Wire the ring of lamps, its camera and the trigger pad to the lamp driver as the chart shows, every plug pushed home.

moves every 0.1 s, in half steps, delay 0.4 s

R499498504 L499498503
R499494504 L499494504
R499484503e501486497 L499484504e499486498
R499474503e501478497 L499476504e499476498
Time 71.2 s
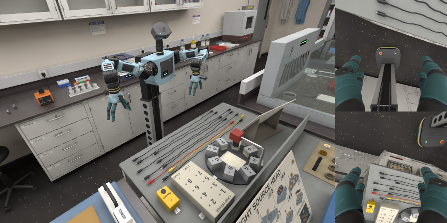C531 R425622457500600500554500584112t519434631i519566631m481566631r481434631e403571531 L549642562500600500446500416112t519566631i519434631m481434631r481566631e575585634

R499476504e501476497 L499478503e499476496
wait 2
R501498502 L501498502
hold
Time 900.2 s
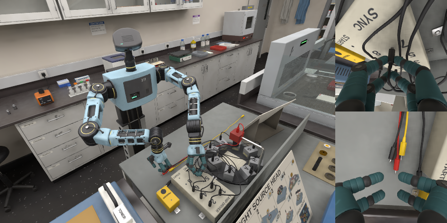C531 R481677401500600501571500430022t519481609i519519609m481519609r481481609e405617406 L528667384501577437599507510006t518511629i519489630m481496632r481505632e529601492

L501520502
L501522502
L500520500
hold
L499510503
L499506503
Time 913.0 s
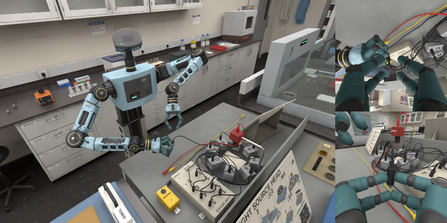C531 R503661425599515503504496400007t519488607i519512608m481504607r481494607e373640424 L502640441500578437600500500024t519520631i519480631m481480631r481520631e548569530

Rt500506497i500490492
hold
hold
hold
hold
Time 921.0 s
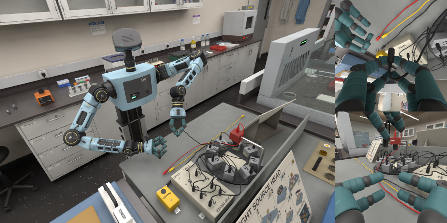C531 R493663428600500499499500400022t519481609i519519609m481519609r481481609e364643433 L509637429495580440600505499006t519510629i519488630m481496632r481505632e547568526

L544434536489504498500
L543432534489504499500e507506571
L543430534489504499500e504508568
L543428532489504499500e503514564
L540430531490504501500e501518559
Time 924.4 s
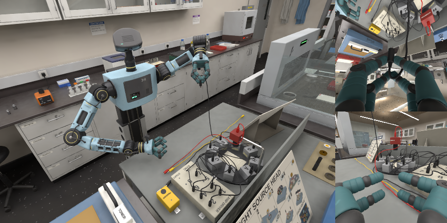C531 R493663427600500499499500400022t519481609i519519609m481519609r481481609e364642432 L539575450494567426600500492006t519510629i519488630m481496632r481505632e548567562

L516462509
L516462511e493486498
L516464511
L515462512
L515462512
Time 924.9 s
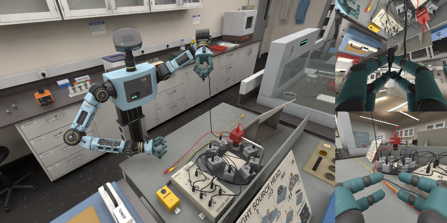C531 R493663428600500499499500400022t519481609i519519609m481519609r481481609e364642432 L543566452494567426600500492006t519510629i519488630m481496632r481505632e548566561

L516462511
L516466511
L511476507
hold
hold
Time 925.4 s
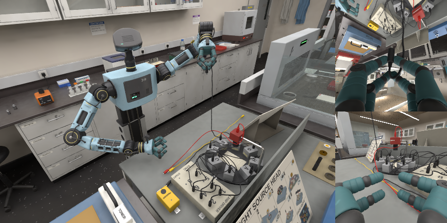C531 R493663428600500499499500400022t519481609i519519609m481519609r481481609e364642432 L547559454494567426600500492006t519510629i519488630m481496632r481505632e547563560

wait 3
L497498503
hold
L496498501
L496498501
hold
hold
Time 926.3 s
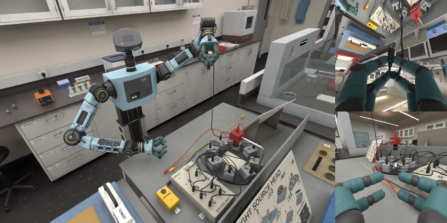C531 R493663428600500499499500400022t519481609i519519609m481519609r481481609e364642432 L549555455494566426600500492006t519510629i519488630m481496632r481505632e546562559

R494460487496496512500 L480522492502496499500
R490420476493492523500 L465544482504492499500
R489394468489488531500 L452560476504490501500e499500503
R489390468488488534500 L449562475504490501500
R488390464488488534500 L452564476504490501500
R486390465488488534500 L454566477506488500500
R482392466488488534500 L456566477506488500500
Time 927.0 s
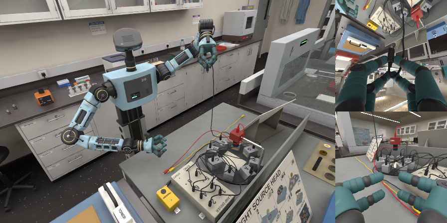C531 R492655425600509502503497400022t519481609i519519609m481519609r481481609e362633425 L545560453497567426600500496006t519510629i519488630m481496632r481505632e546562559

R480398473488488534500 L458566474504488501500e497486478
R477412481488486534500e511468488 L459566474504490501500e495484474
R473430484488486534500e515482489 L463568472506490500500e494484468
R467452490489484535500 L465570472507488502500e493486462
R462468494488484538500 L466570469507488502500e492486458
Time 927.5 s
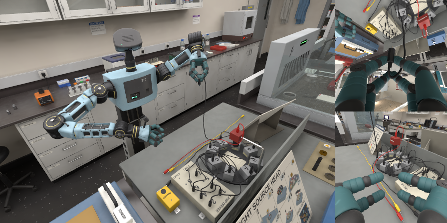C531 R490634417594533508512490401022t519481609i519519609m481519609r481481609e361609414 L536574447503570429600500504006t519510629i519488630m481496632r481505632e546562557

R457478498488486538500 L467568471504488501500e491484455
R456484500486486539500 L465568472504488501500e490484451
R456484500486486539500 L465568472504488501500e488486445
R456486500486486539500 L467568471506488500500e485488442
R455486498486486541500 L473566469504488501500e483490438
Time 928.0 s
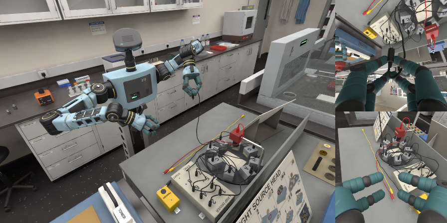C531 R482620413580558514526486405022t519481609i519519609m481519609r481481609e363603412 L528590440509574433599500513006t519510629i519488630m481496632r481505632e545558550

R458486500486486541500 L476564468504488501500e481492437
R458484500486486541500 L480558465503488501500
R458486501486486541500 L483556463503488501500
R456490502486486541500e538478487 L487552460500486500500
R455498505486486539500 L490550459498486501500
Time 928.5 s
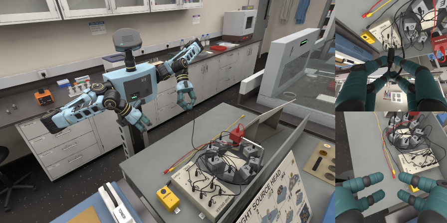C531 R471617413558580514541486410022t519481609i519519609m481519609r481481609e368599409 L521606432515577437597500523006t519510629i519488630m481496632r481505632e542555537

R451514510486488539500 L492548458498486501500
R445532519486488539500 L492548458498486501500
R439552525486488541500 L492548458499486498500
R440560529488488538500 L493546460499486498500e471520440
R458546520492492526500 L495530474e478512461
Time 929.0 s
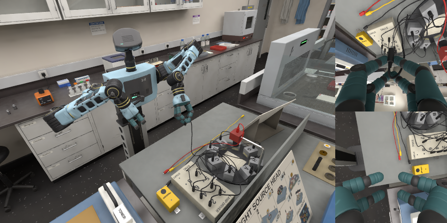C531 R460615412529595509555491417022t519481609i519519609m481519609r481481609e375595406 L518619423521578441594500533006t519510629i519488630m481496632r481505632e537555523

R481524513 L498512488498496501500
R496506508499498504500
R502500506
hold
hold
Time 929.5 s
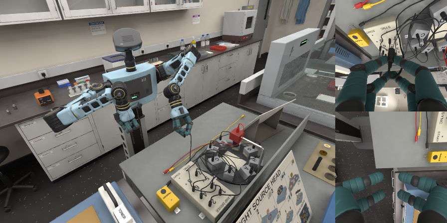C531 R446626416501600500564499423022t519481609i519519609m481519609r481481609e374596406 L516630413527578443590499543006t519510629i519488630m481496632r481505632e531559509

hold
L501498504
R503500503
hold
hold
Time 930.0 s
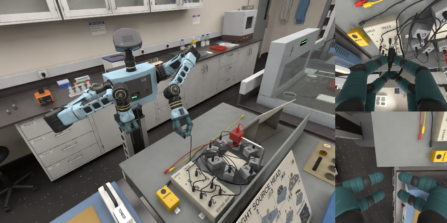C531 R446626417500600500565500424022t519481609i519519609m481519609r481481609e375596406 L516630413527577443590500543006t519510629i519488630m481496632r481505632e531559509

R499498504 L501500504
R499498504
hold
L502498506
L507498508 B500498499
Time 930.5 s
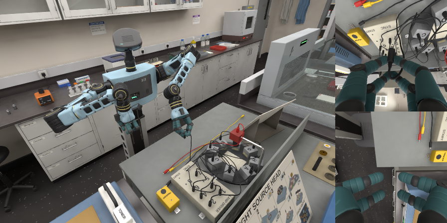C531 R446626417500600500565500424022t519481609i519519609m481519609r481481609e375596406 L517630413527577443590500543006t519510629i519488630m481496632r481505632e531559509

L515498512500498500500 B500496497
L518498515 B499494495
L523498519500496500500 B499493493
L530498526500496500500 B499491492
L537500530500494500500 B499489491
L543500532 B498488490
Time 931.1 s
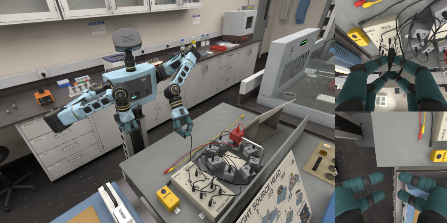C531 R446626417500600500564500423022t519481609i519519609m481519609r481481609e374596406 L517630413527577443590500543006t519510629i519488630m481496632r481505632e532559509

L546498535500494500500e520496533 B498487488
L549498538500494500500e519494538 B498485488
L551498540500494500500 B499485487
L554500541502494499500 B498485487
L556500542502492499500 B498484487
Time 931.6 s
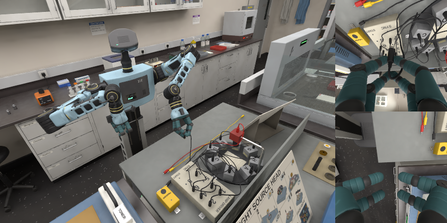C531 R438626413500600500562500421022t519481609i519519609m481519609r481481609e366596405 L516630413527577443590500543006t519510629i519488630m481496632r481505632e531559509

L557500544500492500500 B498484487
L555498543499492498500 B498485486
L552500542500494500500e519504542 B498485487
L550500540500494500500 B499486488
L548498535500494500500 B499487489
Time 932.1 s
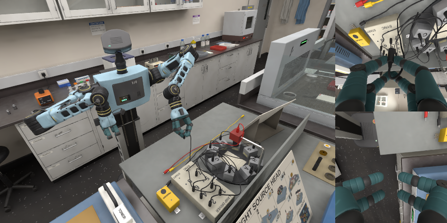C531 R425626409500600500558500418022t519481609i519519609m481519609r481481609e353596404 L516630413527578443590500543006t519510629i519488630m481496632r481505632e529559510

L544500531502494499500 B498488490
L540500531502494499500 B498489491
L532498527 B499491492
L527498523500496500500 B500493494
L522500516 B500495496
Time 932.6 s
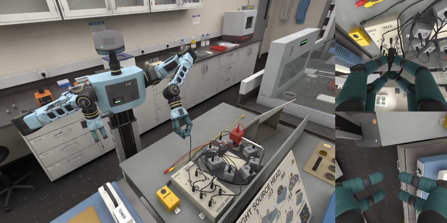C531 R413626405500600500554500416022t519481609i519519609m481519609r481481609e340596403 L516630412527577442590500543006t519510629i519488630m481496632r481505632e527560511

L516500511 B499497497
hold
L503498508
hold
hold
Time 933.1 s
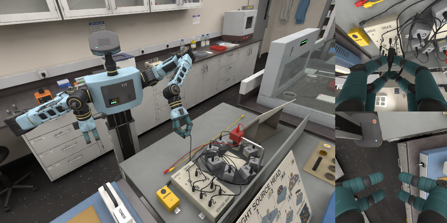C531 R405626402500600500551500414022t519481609i519519609m481519609r481481609e333596403 L516630413527578443590500543006t519510629i519488630m481496632r481505632e525562513

hold
hold
hold
L510508480500498500500e505518477
L521518455500496500500e509536457
